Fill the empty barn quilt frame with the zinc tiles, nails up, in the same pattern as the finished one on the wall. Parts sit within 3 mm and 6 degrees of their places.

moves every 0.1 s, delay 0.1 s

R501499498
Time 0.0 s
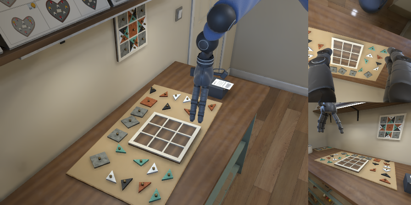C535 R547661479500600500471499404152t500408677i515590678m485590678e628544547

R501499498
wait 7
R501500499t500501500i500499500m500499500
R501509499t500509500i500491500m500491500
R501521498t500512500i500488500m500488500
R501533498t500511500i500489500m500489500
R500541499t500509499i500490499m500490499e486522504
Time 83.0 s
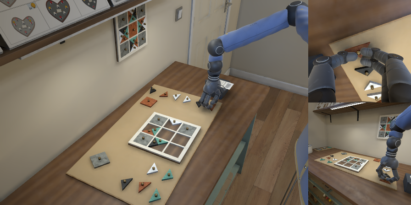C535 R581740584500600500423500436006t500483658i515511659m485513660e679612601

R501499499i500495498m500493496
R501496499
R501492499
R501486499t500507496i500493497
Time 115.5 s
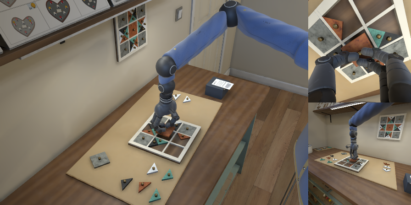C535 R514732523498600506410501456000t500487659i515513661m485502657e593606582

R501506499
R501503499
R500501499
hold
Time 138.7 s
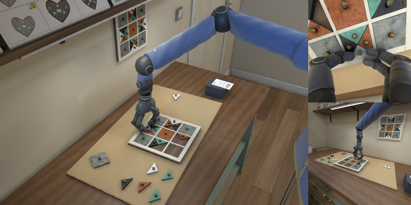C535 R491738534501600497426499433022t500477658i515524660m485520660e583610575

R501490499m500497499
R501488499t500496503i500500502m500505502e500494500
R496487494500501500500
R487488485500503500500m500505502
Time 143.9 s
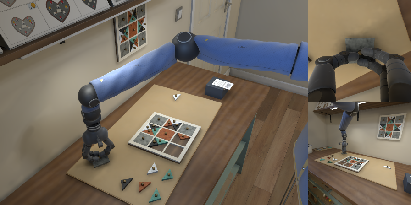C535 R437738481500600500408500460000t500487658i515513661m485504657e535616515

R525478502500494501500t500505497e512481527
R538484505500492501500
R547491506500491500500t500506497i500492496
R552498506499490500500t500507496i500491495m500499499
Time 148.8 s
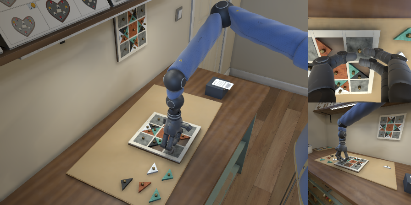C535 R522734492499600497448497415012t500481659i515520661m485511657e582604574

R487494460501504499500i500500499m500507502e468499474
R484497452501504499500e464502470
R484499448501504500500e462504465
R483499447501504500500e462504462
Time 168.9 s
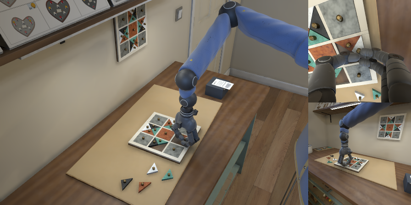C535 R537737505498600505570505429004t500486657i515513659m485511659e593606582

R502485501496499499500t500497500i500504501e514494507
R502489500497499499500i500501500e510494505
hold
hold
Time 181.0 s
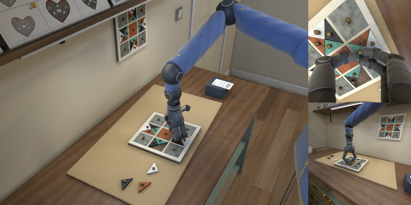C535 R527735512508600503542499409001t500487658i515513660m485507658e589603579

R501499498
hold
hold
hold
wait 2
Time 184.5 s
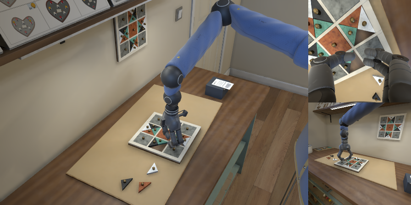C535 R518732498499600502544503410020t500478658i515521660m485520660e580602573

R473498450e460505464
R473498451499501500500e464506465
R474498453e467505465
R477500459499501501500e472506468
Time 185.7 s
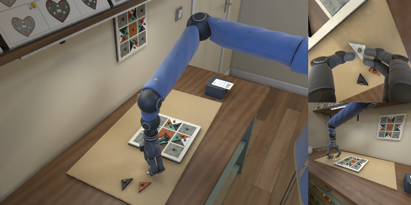C535 R498736463501600500541500409020t500478658i515521660m485520660e553607545

hold
hold
R501506499t500505500i500495500m500495500
R501512499500499500500
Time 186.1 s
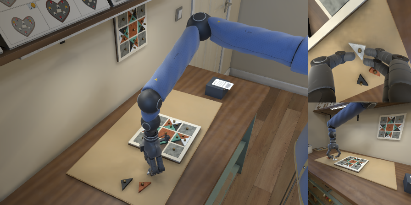C535 R498737463500600500541500409020t500478658i515520660m485520660e553607545

R502511498t500505500i500495500m500495500
R501505498t500504500i500495500m500495500
R501502499i500495500m500495500
Rt500503500
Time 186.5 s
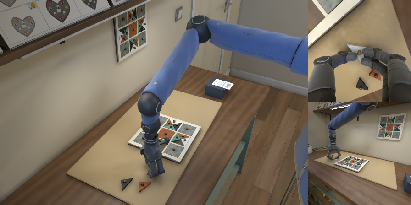C535 R498741463500600500542500409008t500484658i515514660m485514660e553610545

Rt500503500i500496500m500496500
Rt500498500i500501500m500496500
Rm500496501
Rt500501500i500499500m500501501
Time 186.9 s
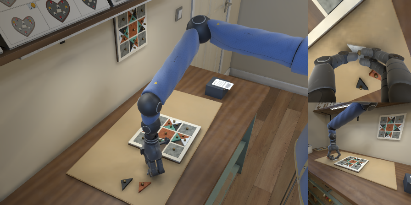C535 R498741463500600500542500409004t500485658i515512659m485509659e553610545

Rt500504499i500497499m500501500
R501501499t500507497i500495498m500498498
R501498499t500507497i500493498m500497498
R501493499
R500487498t500507497i500492497m500498499
R500482499i500491496m500498500
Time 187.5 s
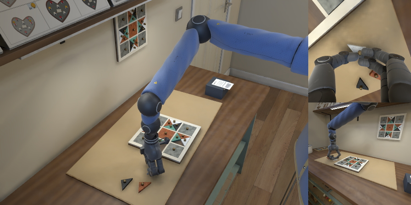C535 R498740463501600500542500409001t500486658i515513660m485506657e553610545

R502479502500495500500t500507497e504485504
R503478506501489500500
R502484509501484500500i500489495m500499500
R502491511501482500500
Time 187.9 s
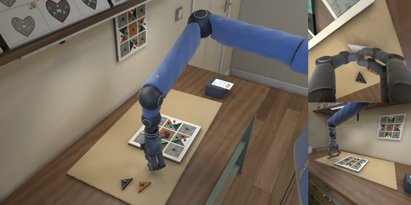C535 R499732465500600501548501413000t500487658i515514661m485504657e554603547

R502497513501482500500
R503498513501482500500
R504499513501482500500
R503499512501482500500e505492505
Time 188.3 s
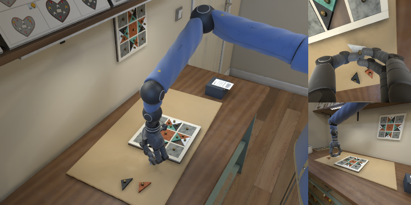C535 R499730470500600502570502428000t500487659i515513661m485504657e557600550

R503498512502482500500
R503498513502482500500
R504499513501482499500
R504499513501482499500
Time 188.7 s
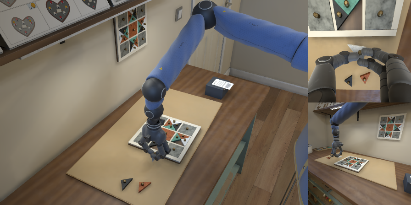C535 R500730476499600504586503450000t500487659i515513661m485504657e559596551

R503499513501482500500
R503498513502482500500
R503498513502482499500t500507496i500488494m500499500
R503499512501482499500e505493504
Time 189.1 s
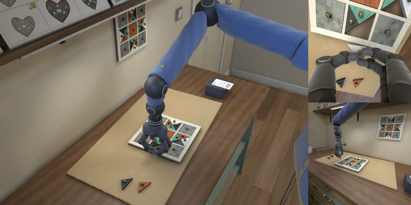C535 R502730482498600505597503475000t500487659i515513661m485504657e562594554

R503499512501483499500
R503498513502482500500
R503498513502482500500
R503498512501482499500
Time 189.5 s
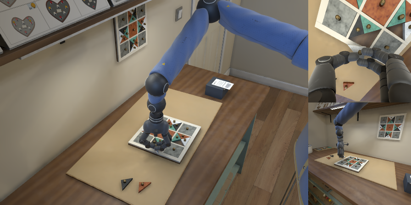C535 R503730488498600507600502501000t500487659i515513661m485503657e564591556

R503499511501482499500
R503500510501482499500
R502502507502484499500
R502505504502488499500e498499498
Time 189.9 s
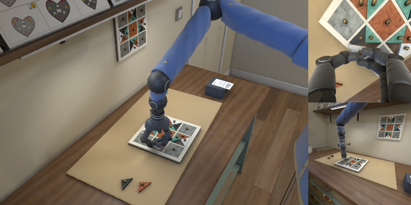C535 R503730494497600507596501528000t500487659i515513662m485503657e567589558

R501507501501493499500
R500508499
R501506499e500512503
R501503500500500501500e503514506
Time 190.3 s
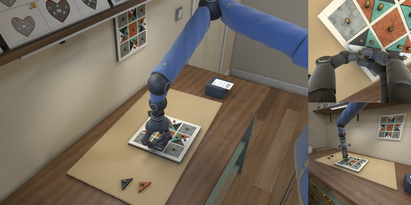C535 R504734495498600508592499539000t500487659i515513662m485503657e565589557

R501501499
hold
hold
hold
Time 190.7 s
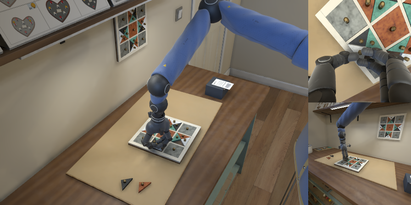C535 R504735495497600508592500539000t500487659i515513662m485503657e566592559

Rt500507496i500487492
hold
hold
hold
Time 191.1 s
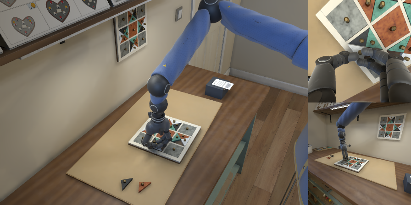C535 R504735495497600508592499539000t500487659i515513662m485503657e566592559

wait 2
R500498499500499502500
R500499500499499503500
R501500499499499503500
R501502498
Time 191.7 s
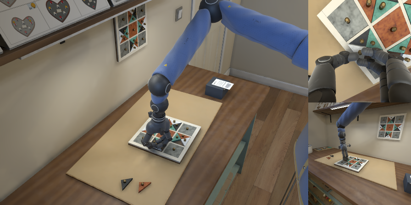C535 R504735495495600508592502540000t500487659i515513661m485503657e567592560

R502501497
R502500495
R502501496498500499500
R501503499496500499500
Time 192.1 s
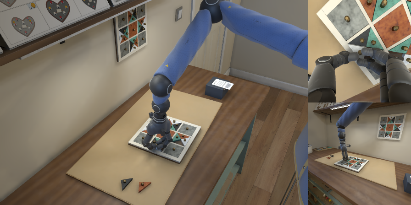C535 R504736494493600507591503541000t500487659i515513661m485503657e567593560

R500503500495500498500
R500502501495500498500
R499501500496500499500
hold
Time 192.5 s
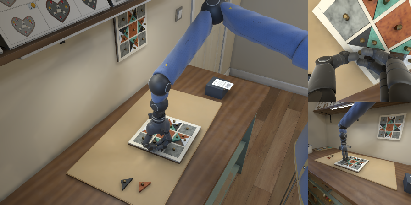C535 R504738495496600501591503541000t500487659i515513661m485503657e570596563

hold
Rt500505498i500491495
R501498499t500502499i500497498
R501495499t500499500i500501500m500501500
R501492499t500498500i500502500m500502500
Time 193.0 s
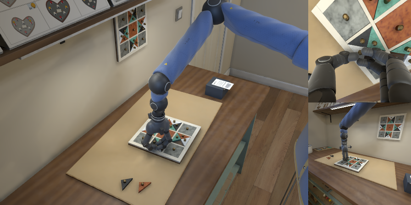C535 R504738495496600499591504541000t500487659i515513661m485503657e571596564

R500489499t500496500i500504500m500504500
R500488496t500492500i500507500m500512501
R497489486i500506499m500514502
R494492473501499499500m500512502
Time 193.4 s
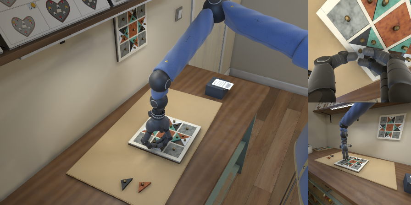C535 R504734494496600499591504540007t500483659i515517661m485507657e572594564

R490495460m500508502e472499472
R486497450e468502467
R485498446500499499500e466504462
R487499445e467505460
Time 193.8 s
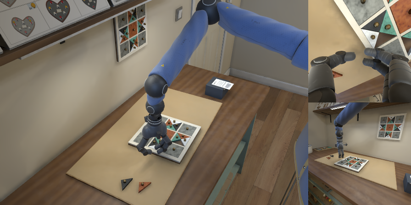C535 R499732479497600500591503541020t500478659i515521660m485520659e561593554

R487499444500499500500
R486499445500498500500
R486499449
R488499454500499499500
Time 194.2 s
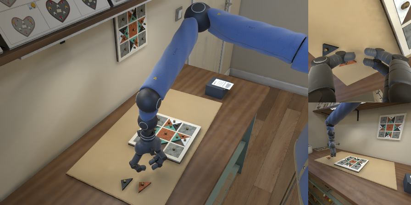C535 R493732456499600500590501543020t500478659i515521660m485520660e548595536

R492502467
R496506479500499500500
R499508490
R500507496e497505495
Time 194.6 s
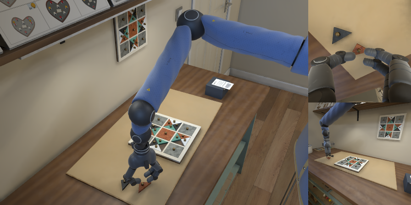C535 R489734442500600500590500544020t500478659i515521660m485520660e540598524

R500505499
hold
R501500499
hold
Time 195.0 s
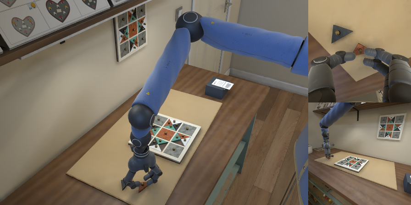C535 R489736441500600500590500545020t500478659i515521660m485520660e540599523

hold
hold
R502505499t500506499i500495499m500496500
R503511500t500507499
R502511500i500495500m500495501
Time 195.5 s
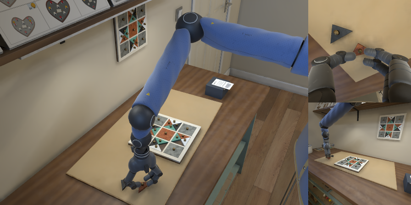C535 R490738441500600500590500545016t500481659i515519660m485519660e540599523

R501505499t500504500i500495500m500495500
R501501498t500497500i500495500m500495500
Ri500495500m500495499
Ri500495500m500495500
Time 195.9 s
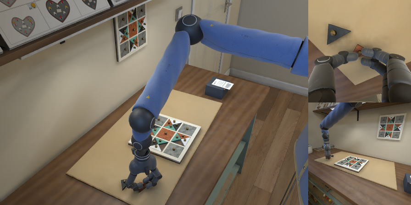C535 R490740441500600500590500544007t500484658i515513660m485513660e539602523

R500500499i500501501m500495501
Rm500496501
Rt500503499i500499499m500500499
Rt500506498i500496498m500499497
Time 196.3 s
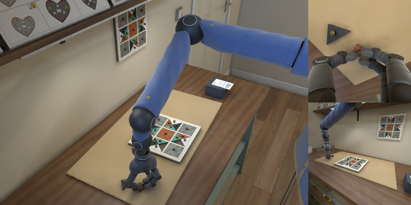C535 R490741441500600500590500544006t500482658i515512659m485508661e539602523

Rt500508496i500493497m500497496
R500496498t500506498i500494498
R500492498t500506497i500493498m500497499
R500486499t500505498
